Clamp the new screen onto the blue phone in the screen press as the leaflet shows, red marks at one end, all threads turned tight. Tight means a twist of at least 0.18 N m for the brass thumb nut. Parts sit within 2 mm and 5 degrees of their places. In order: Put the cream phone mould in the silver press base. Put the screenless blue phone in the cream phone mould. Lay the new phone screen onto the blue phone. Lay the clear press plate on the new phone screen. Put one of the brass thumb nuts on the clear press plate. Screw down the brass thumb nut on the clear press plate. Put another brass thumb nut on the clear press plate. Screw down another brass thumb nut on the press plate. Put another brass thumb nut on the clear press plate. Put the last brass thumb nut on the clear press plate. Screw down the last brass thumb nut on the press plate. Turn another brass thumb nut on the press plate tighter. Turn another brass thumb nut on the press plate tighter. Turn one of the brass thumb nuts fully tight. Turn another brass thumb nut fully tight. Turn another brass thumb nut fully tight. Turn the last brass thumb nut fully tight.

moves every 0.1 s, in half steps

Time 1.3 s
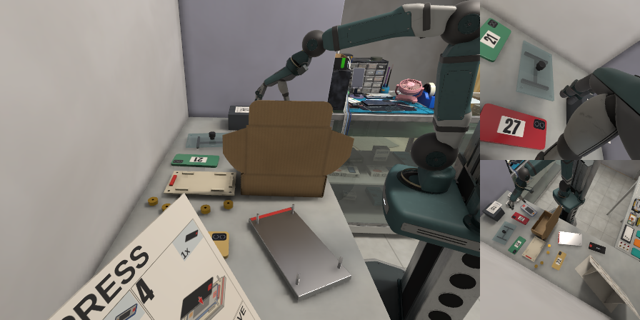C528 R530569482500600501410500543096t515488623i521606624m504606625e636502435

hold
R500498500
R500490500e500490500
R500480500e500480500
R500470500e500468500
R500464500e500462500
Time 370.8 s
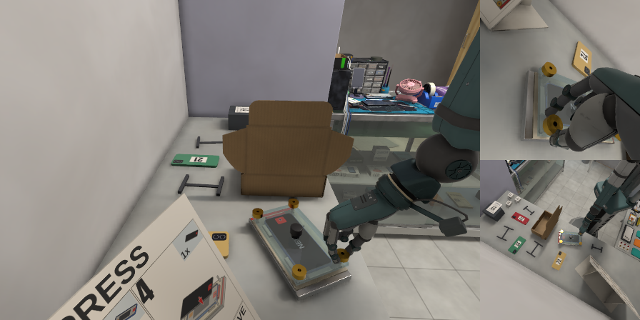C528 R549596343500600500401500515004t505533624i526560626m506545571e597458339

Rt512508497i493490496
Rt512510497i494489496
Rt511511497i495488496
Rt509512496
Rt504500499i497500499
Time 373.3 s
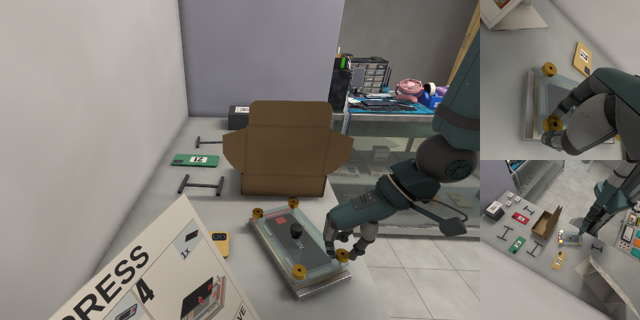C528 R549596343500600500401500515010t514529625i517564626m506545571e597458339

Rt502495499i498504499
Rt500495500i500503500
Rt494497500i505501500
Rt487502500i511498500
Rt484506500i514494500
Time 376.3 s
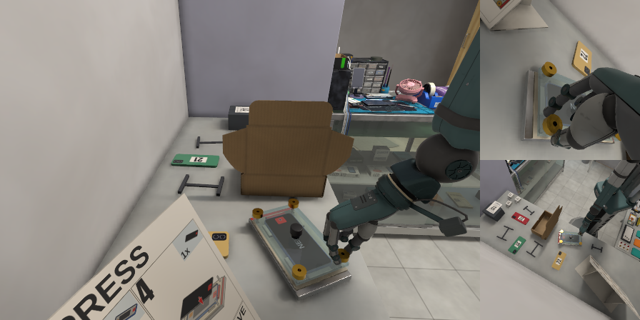C528 R549596343500600500401500515001t503535624i530558626m506545571e597458339

Ri494491497
R500502500t510507498i494491496
Rt511507498i493491496
Rt512508497i493491496
Rt513509497i494490496
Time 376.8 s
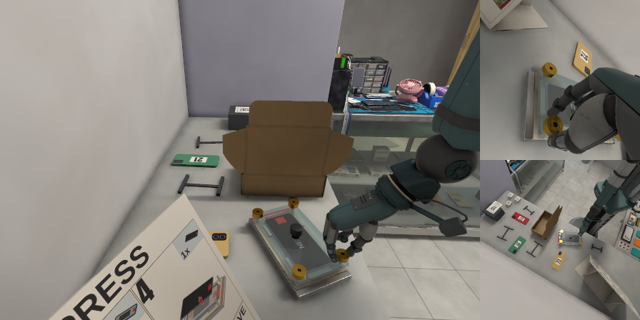C528 R549596343500600500401500515007t507531624i523562626m506545571e597458339

Ri495489496
Rt510512496
Rt505500500i497500500
Rt503498500i498502500
R502500501t502496500i498504500
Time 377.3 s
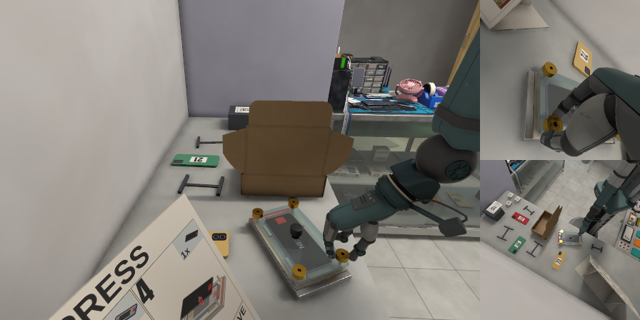C528 R549596343500600500401500515012t516528625i516565626m506545571e597458339

Rt499496499i500503499
Rt493498499i507501499
Rt486503500i512497500
Rt484507500i514493500
Rt490508500i510492500
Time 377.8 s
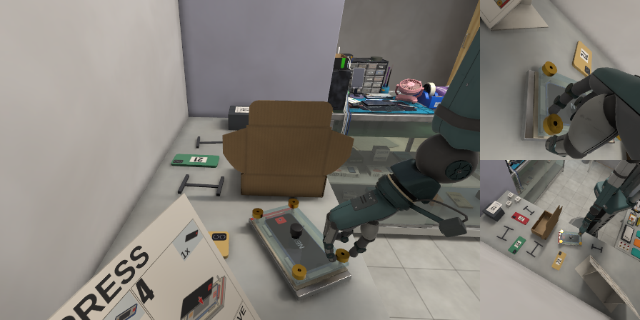C528 R549596343500600500401500515014t507526624i524566626m506545571e597458339

Rt499509500i502491499
Rt507511499i496489497
Rt509512499i493488497
Rt510507499i494491497
Ri494491497
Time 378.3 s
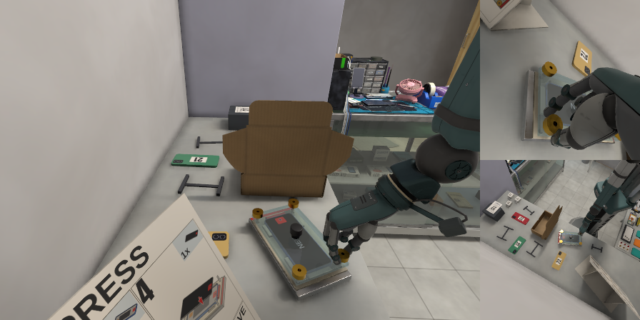C528 R549596343500600500401500515001t503535624i528558626m506545571e597458339

Rt510506498i494491496
Rt511507498i494491496
Rt511508498i493491496
Rt512509497i493491496
Rt512510497i494489496
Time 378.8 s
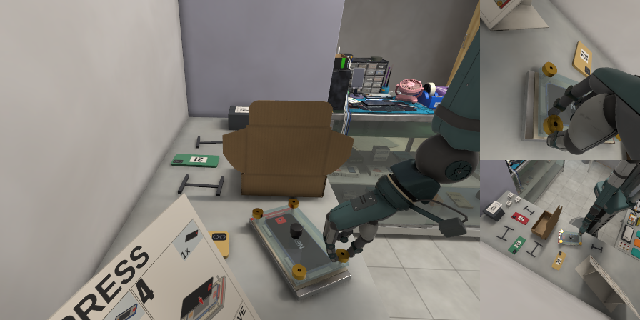C528 R549596343500600500401500515008t508531625i521562626m506545571e597458339

Rt511511496i496488496
hold
Rt504499500i498500500
Rt502496500i499503500
Rt500496500i499504500
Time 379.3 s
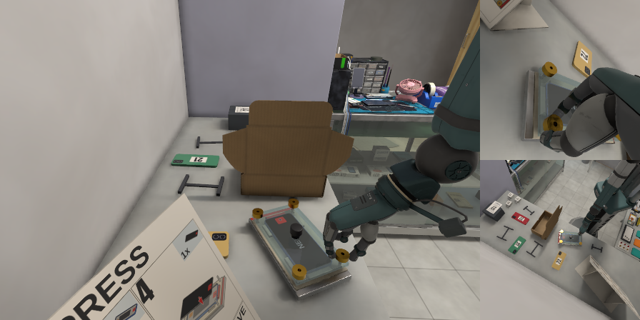C528 R549596343500600500401500515012t517528624i515565626m506545571e597458339

Rt495497500i504502499
Rt488501500i510499500
Rt484505500i514495500
Rt486507500i512493500
Rt495509500i505491499
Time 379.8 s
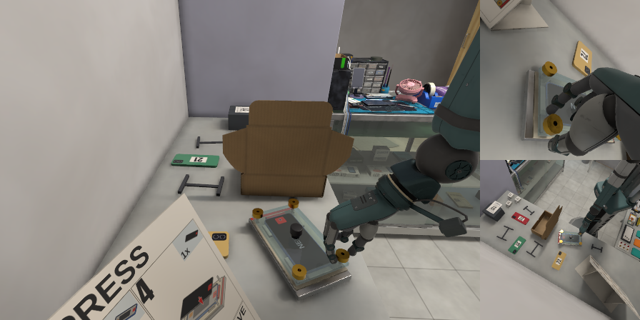C528 R549596343500600500401500515010t501529625i529563626m506545571e597458339

Rt504511499i497489498
Rt510513499i494488497
Rt511507499i494490497
hold
Rt510506499i494491497
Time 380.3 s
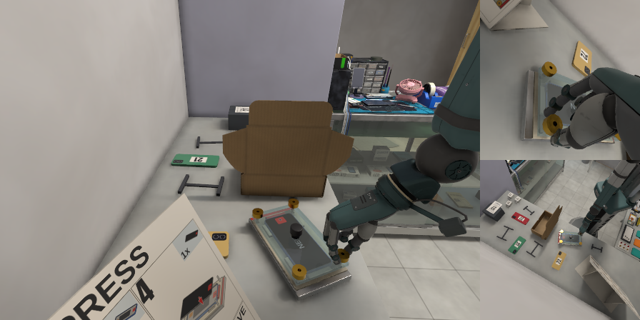C528 R549596343500600500401500515002t503535624i528558626m506545571e597458339

Rt511507498i494491496
Rt512507498i493491496
Rt512508497i493491496
Rt512509497i493490496
Rt511511497i494489496
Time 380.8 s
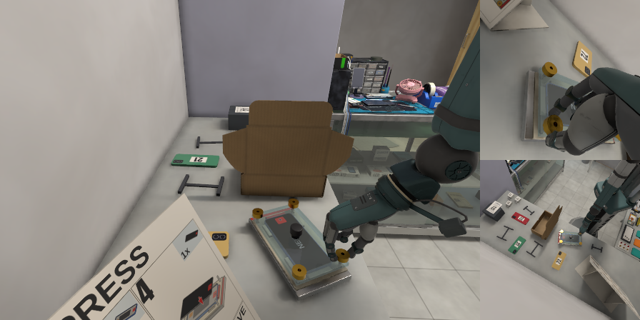C528 R549596343500600500401500515009t510530624i520563626m506545571e597458339

Rt510512496
Rt504500499i497500499
Rt502497500i499502500
Rt501495500i500504500
Rt497496500i502502500
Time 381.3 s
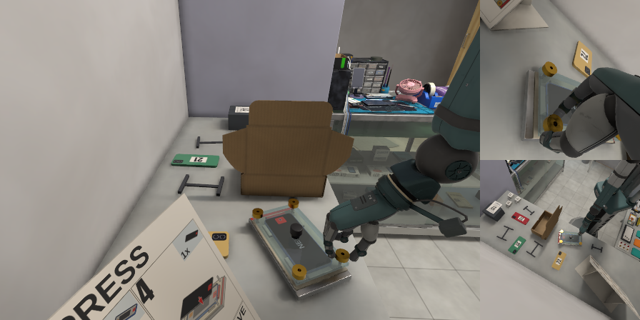C528 R549597343500600500401500515014t517527624i515566626m506545571e597458339

Rt491499500i508500500
Rt485504500i513496500
Rt485508500i514493500
Rt491509499i508492499
Rt501510499i500491498
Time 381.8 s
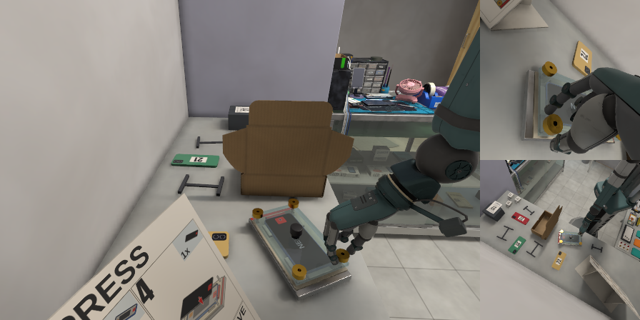C528 R549596343500600500401500515007t500531624i531561626m506545571e597458339

Rt508511499i495489497
Rt510511499i493488497
Rt510507500i494491498
Rt510507499i494491497
Rt510507498i494491496
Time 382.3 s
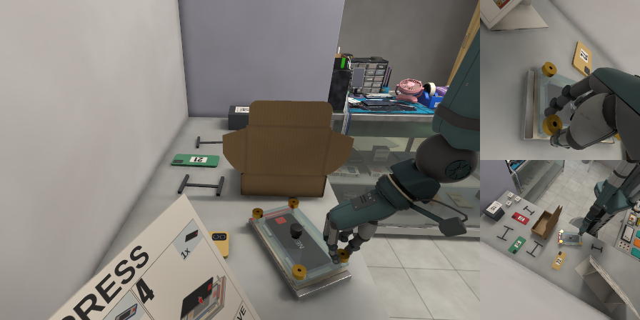C528 R549596343500600500401500515003t503534625i527559626m506545571e597458339

Rt511507498i494491496
Rt512508497i494491496
Rt512509497i493490496
Rt512510497i494489496
hold
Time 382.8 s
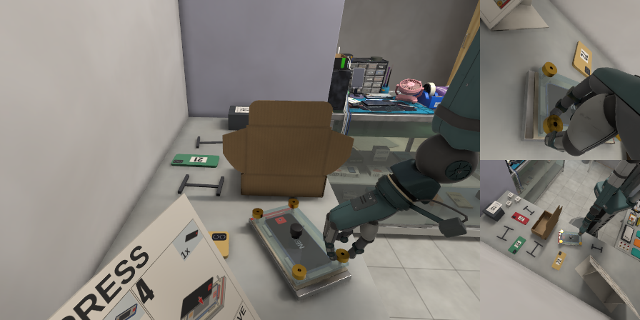C528 R549596343500600500401500515010t511529625i518563626m506545571e597458339

Rt508513496
Rt503498500i498501500
Rt502495500i498504500
Rt500495500i500504500
Rt494498499i505502499
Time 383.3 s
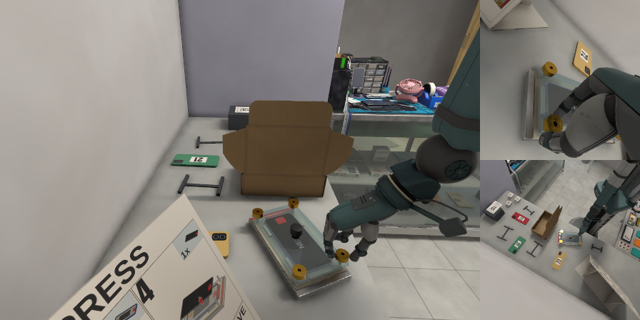C528 R549597343500600500401500515014t516526625i515566626m506545571e597458339

Rt488502499i512498499
Rt484506500i514494500
Rt488508500i511492500
Rt496509500i503491499
Rt505511499i496489498
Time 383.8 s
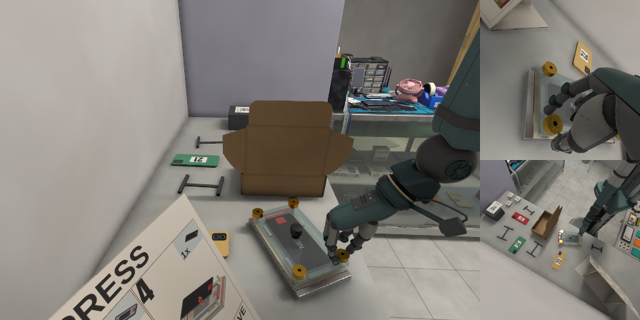C528 R549596343500600500401500515005t500532624i531560626m506545571e597458339

Rt509512499i493488497
Rt510507499i494490497
Rt510507499i495491497
Rt511507499i495491497
Rt511507498i494491496
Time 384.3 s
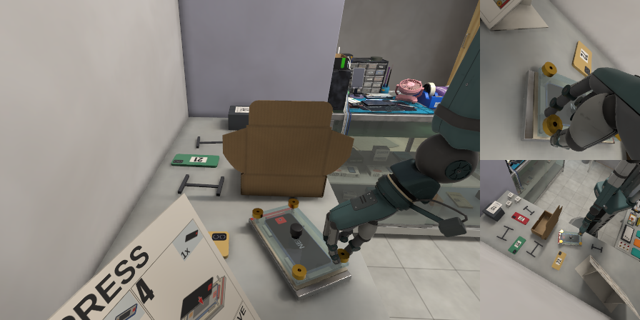C528 R549596343500600500401500515003t503534624i528559626m506545571e597458339

Rt512507498i493491496
Rt512508497i493491496
Rt512510497i493490496
Rt511511497
Rt509512496
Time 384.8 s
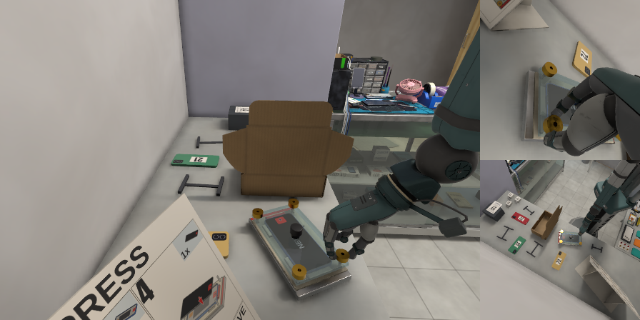C528 R549596343500600500401500515010t513529625i517564626m506545571e597458339

Rt504499500i498500500
Rt503496500i499503500
Rt501495500i499504500
Rt497497499i503502499
Rt489500499i509499499
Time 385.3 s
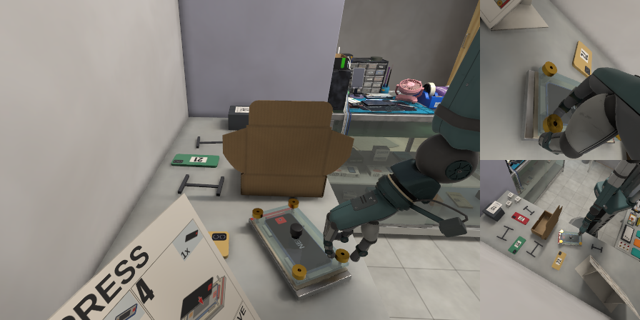C528 R549597343500600500401500515016t516525624i516567626m506545571e597458339

Rt485505500i514495500
Rt485507500i513493500
Rt493509500i506492500
Rt502510499i498490498
Rt509512499i494488497
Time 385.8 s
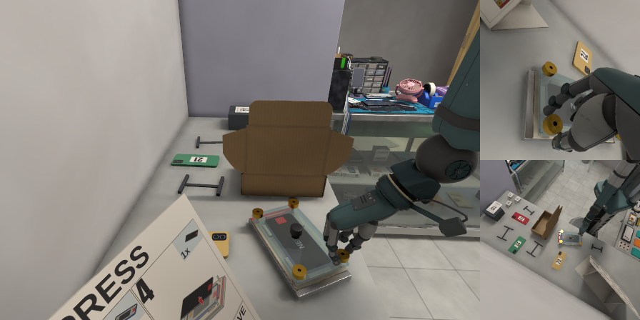C528 R549596343500600500401500515003t501534624i530559626m506545571e597458339

Rt511508500i494490497
hold
Rt510507499i494491497
Rt511507498i494491496
Ri493491496
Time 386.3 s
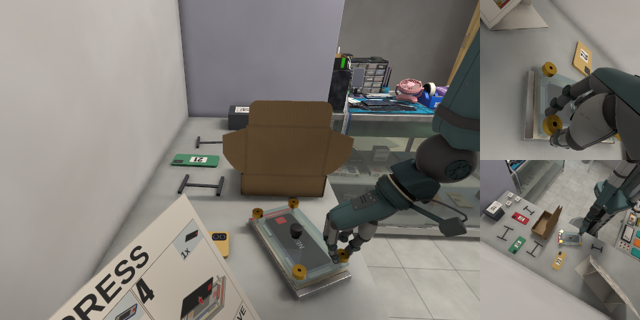C528 R549596343500600500401500515004t504533625i526560626m506545571e597458339

Rt512508497i493491496
Rt512509497i493490496
Rt512510497i495489496
Rt510512496i497488496
Rt505500500i497499500
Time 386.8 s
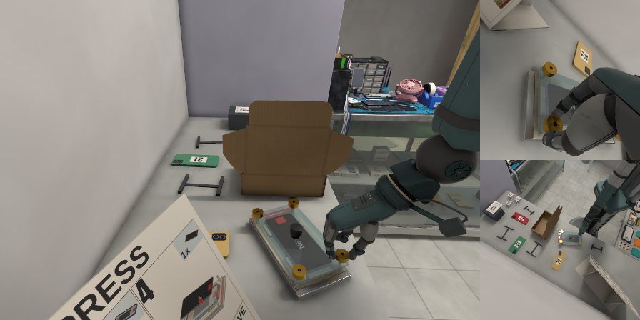C528 R549596343500600500401500515010t514529625i517564626m506545571e597458339

Rt503498500i498502500
Rt502495500i499504500
Rt499496499i501503499
Rt493498499i507501499
Rt486503500i512497500
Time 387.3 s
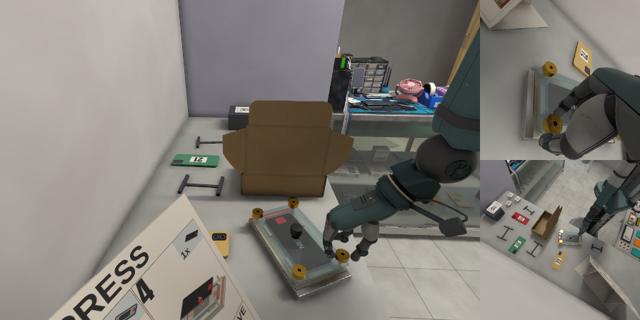C528 R549597343500600500401500515016t516525624i516567626m506545571e597458339

Rt484507500i514493500
Rt489508500i509492500
Rt499510500i502491499
Rt507511499i496489497
Rt509512499i493488497
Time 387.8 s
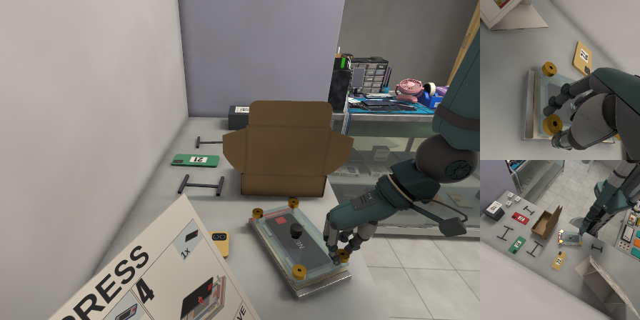C528 R549596343500600500401500515003t501534624i530559626m506545571e597458339

Rt510507499i494491497
Ri494491497
Rt510506498i494491496
Rt511507498i494491496
Rt512508498i494491496
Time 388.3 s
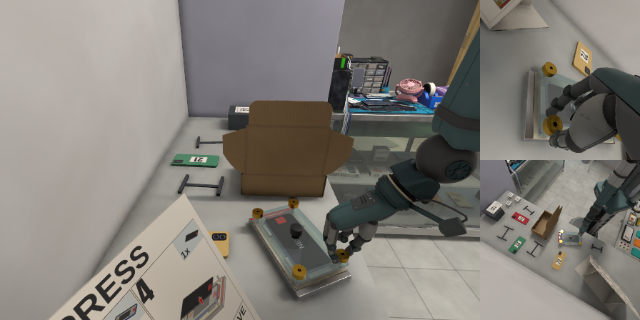C528 R549596343500600500401500515005t505533624i525560626m506545571e597458339

Rt512509497i493490496
Rt512510497
Rt511511496i495488496
hold
R502500501t504499500i498501500
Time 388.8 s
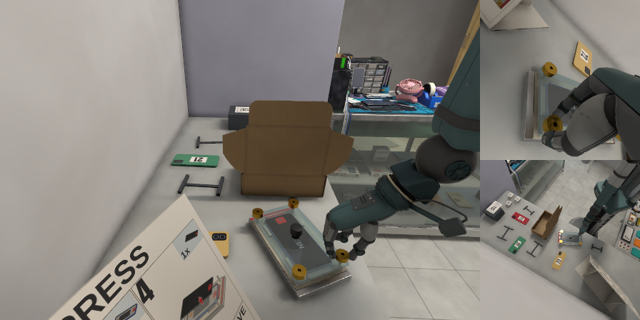C528 R549597343500600500401500515010t514529624i516564626m506545571e597458339

Rt502496500i499504500
hold
Rt495497500i504502500
Rt488501500i511499500
Rt484505500i515495500
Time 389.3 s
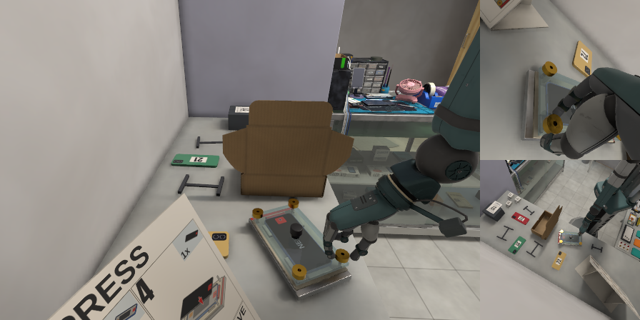C528 R549597343500600500401500515016t514525624i517567626m506545571e597458339

Rt487507499i513493499
Rt495509500i505491499
Rt504511499i497489498
Rt509512499i493488497
Rt510507499
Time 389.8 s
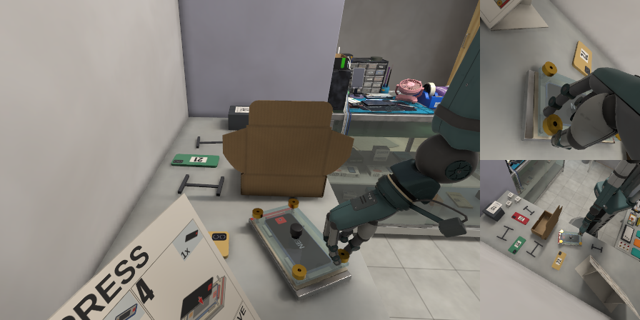C528 R549597343500600500401500515002t502535624i530558626m506545571e597458339

Rt510507499i494491497
Rt510507499
Rt511507498i494491496
Rt511508498i493491496
Rt512508497i493491496
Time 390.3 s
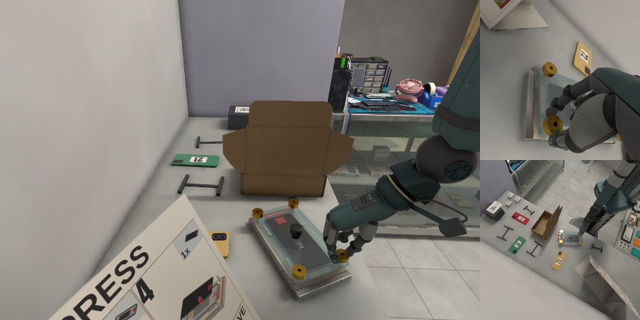C528 R549597343500600500401500515006t506532624i525561626m506545571e597458339

Rt512510497i493490496
Rt511511496i495488496
Rt510512496
Rt504500500i497499500
R502500501t502497500i498502500
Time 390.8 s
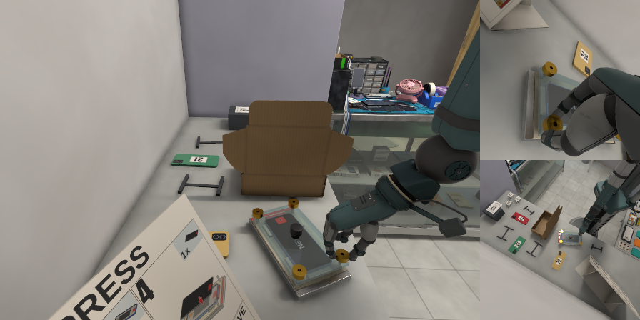C528 R549597343500600500401500515010t516529624i516564626m506545571e597458339

Rt501495500i499504500
Rt498496499i502502499
Rt491499499i508500499
Rt485504500i513496500
Rt485507500i514493500
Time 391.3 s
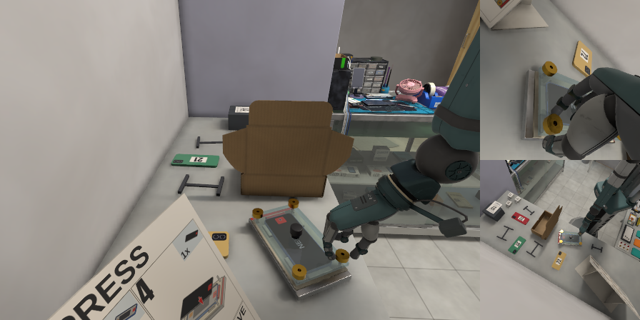C528 R549597343500600500401500515015t508526624i522566626m506545571e597458340

Rt491508500i508492499
Rt501510500i501491499
Rt508512499i495489497
Rt510512499i493488497
Rt510507499i494491497
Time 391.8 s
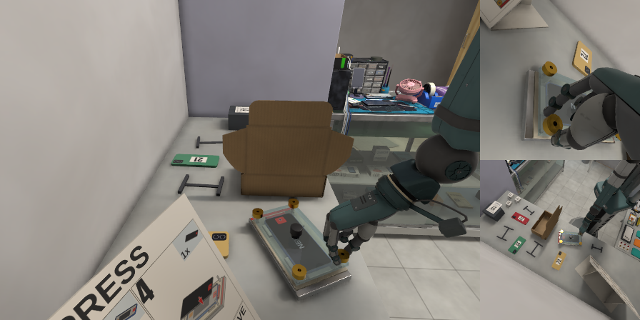C528 R549597343500600500401500515001t503535624i529558626m506545571e597458340

Ri494491497
Rt510506498i494491496
Rt511507498i493491496
Rt512508497i493491496
Rt512509497i493490496
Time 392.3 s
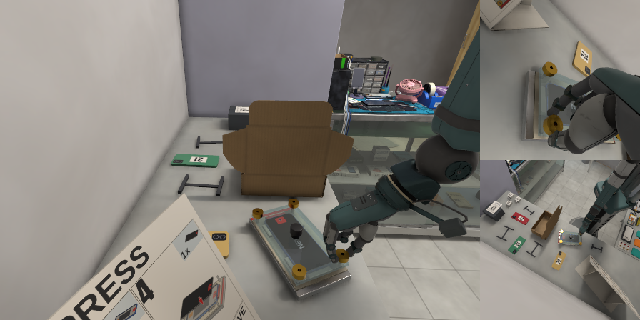C528 R549597343500600500401500515006t506532624i524561626m506545571e597458339

Rt512510497i495489496
Ri497488496
Rt508512496
Rt503498500i498501500
Rt502495500i498504500
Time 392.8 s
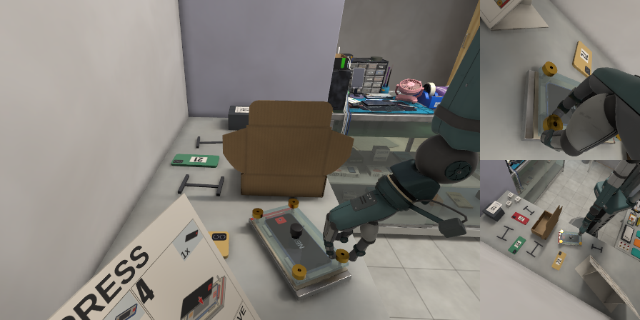C528 R549597343500600500401500515011t516529624i516564626m506545571e597458339

Rt499495500i499503500
Rt493497500i505501500
Rt487502500i512498500
Rt485506500i515494500
Rt489508499i511492499
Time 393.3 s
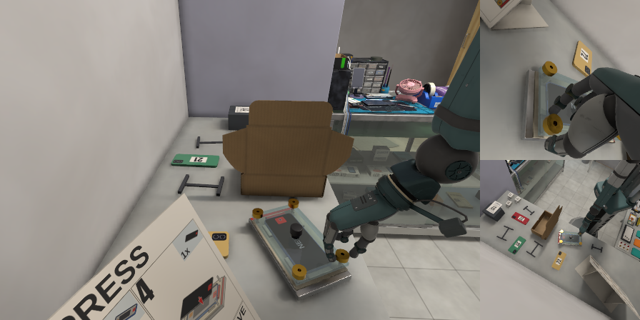C528 R549597343500600500401500515015t508526625i523566626m506545571e597458340

Rt497509500i503491499
Rt505511499i496489497
Rt509512499i493488497
Rt510507499i494490497
Ri494491497
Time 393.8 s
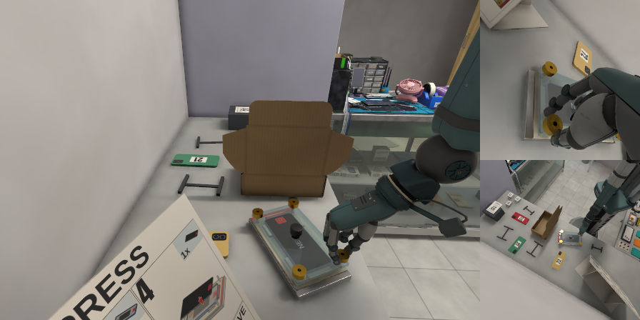C528 R549597343500600500401500515002t503535624i529558626m506545571e597458340

Rt510507499
Rt510507498i493491496
Rt511508498i493491496
Rt512508497i493490496
Rt512510497i494489496
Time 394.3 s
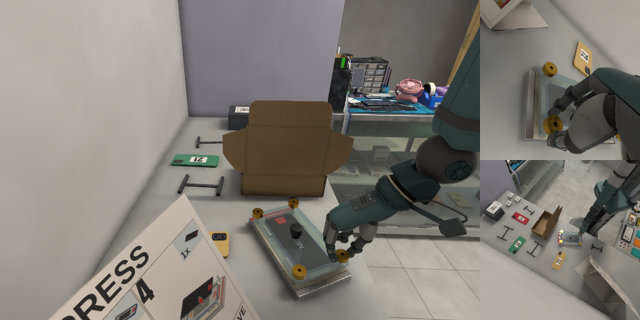C528 R549597343500600500401500515008t508531625i522562626m506545571e597458339

Rt511511496
Rt509512496
Rt504499499i498500499
Rt502496500i498503500
Rt501495500i498504500
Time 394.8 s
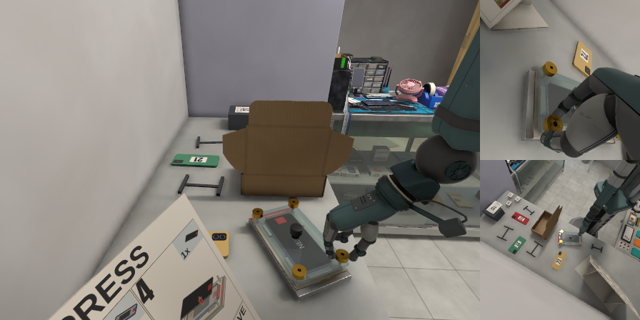C528 R549597343500600500401500515012t516528624i515565626m506545571e597458339

Rt497497500i503502500
Rt490500500i509499499
Rt485505500i514495500
Rt485507500i513493500
Rt493508500i507492500
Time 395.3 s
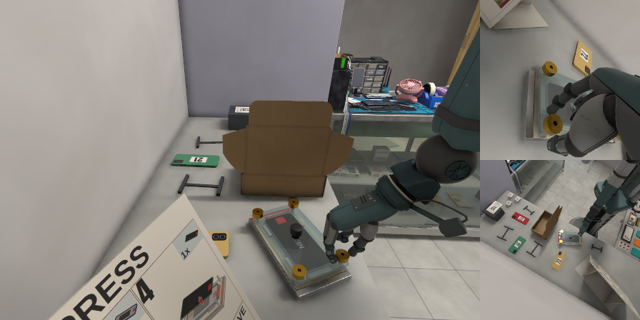C528 R549597343500600500401500515011t502528624i529563626m506545571e597458340

Rt502510499i499490498
Rt509512499i494488497
Rt511508500i493490497
hold
Rt509507499i494491497
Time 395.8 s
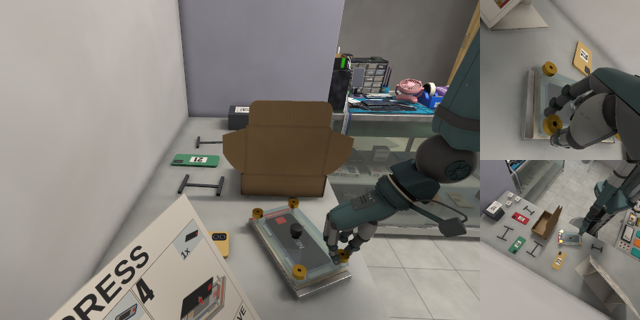C528 R549597343500600500401500515002t503535625i528559626m506545571e597458340

Rt510507498i494491496
Rt511507498i493491496
Rt512508497i493491496
Rt512509497i494489496
Rt511511496i495488496
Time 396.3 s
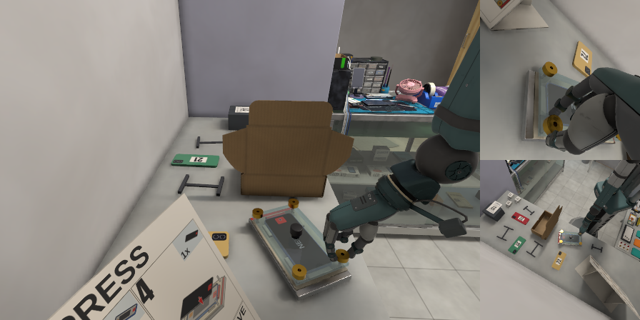C528 R549597343500600500401500515009t510530625i520563626m506545571e597458339

Rt510512496
Rt505500499i497499499
R502500501t503498500i499502500
Rt501495500i499504500
Rt499496500i501502499
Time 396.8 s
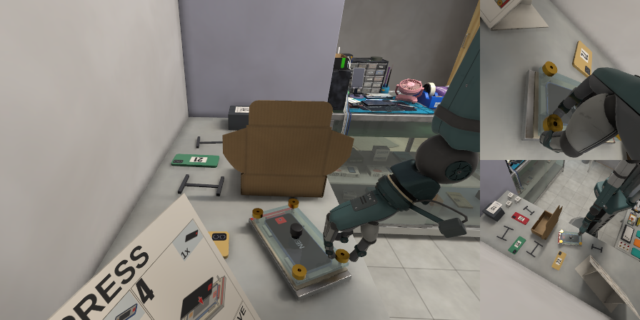C528 R549597343500600500401500515013t517527624i515566626m506545571e597458340

Rt492498500i506501499
Rt486503500i512497500
Rt484507500i514494500
Rt490508500i510492500
Rt499510500i502491499
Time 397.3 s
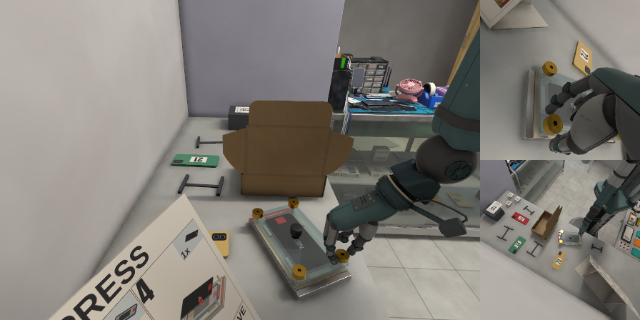C528 R549597343500600500401500515008t500530625i530562626m506545571e597458340

Rt507512499i496489498
Rt510512498i493487496
Rt510507499i494490497
Ri494491497
Rt510506499i493491497
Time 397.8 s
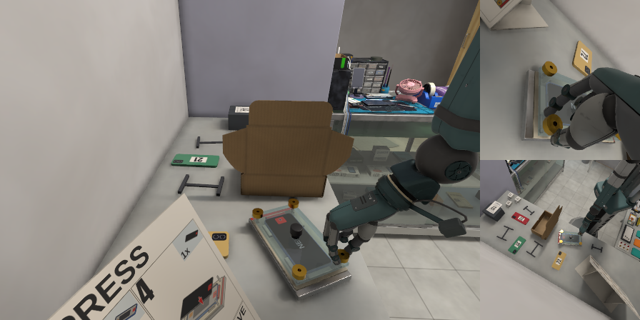C528 R549597343500600500401500515002t503535624i528559626m506545571e597458340

Rt511507498i493491496
Rt512507497i493491496
Rt513509497i494490496
Ri495489496
Rt510512497i496488496
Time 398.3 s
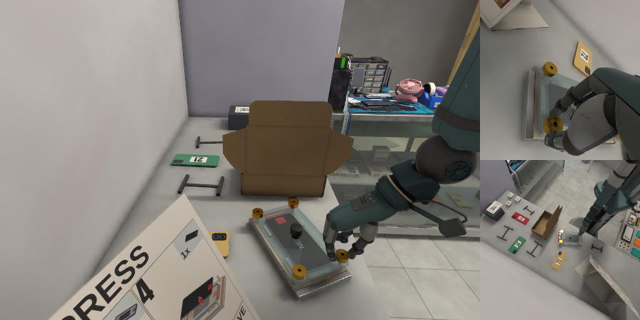C528 R549597343500600500401500515009t511530625i519563626m506545571e597458339

hold
Rt504499499i497500499
Rt503496499i499503499
Rt501495499i499503499
Rt495497500i504502500
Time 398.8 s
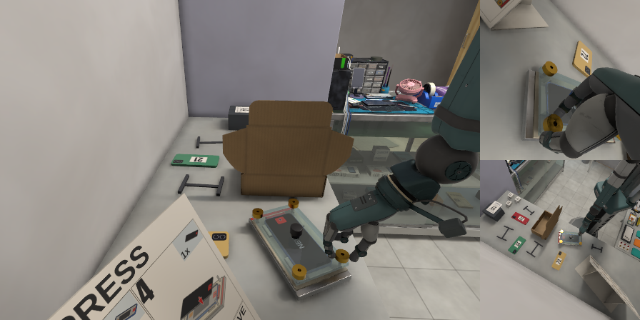C528 R549597343500600500401500515013t517527624i515566626m506545571e597458340

Rt488501500i510499500
Rt484505500i514495500
Rt487507500i513493500
Rt495509500i506492500
Rt504511499i498489498
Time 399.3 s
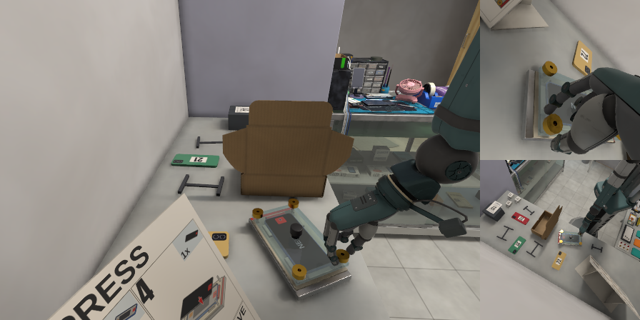C528 R549597343500600500401500515007t500531624i531561626m506545571e597458340

Rt509512499i493487497
Rt510507500i493490497
hold
Rt510507499
Rt510507498i494491496
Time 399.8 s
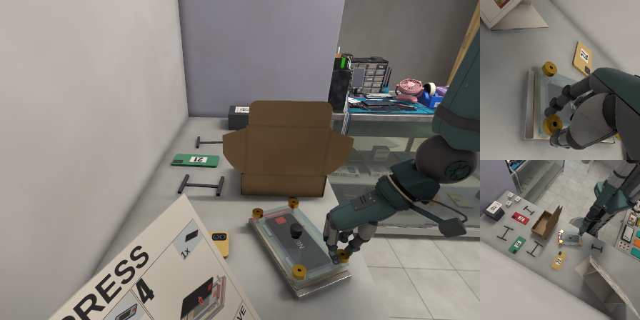C528 R549597343500600500401500515003t504534625i528559626m506545571e597458339

Rt512507497i493491496
Rt512508497i492491496
Rt512509497i493489496
Rt511511497i495488496
hold
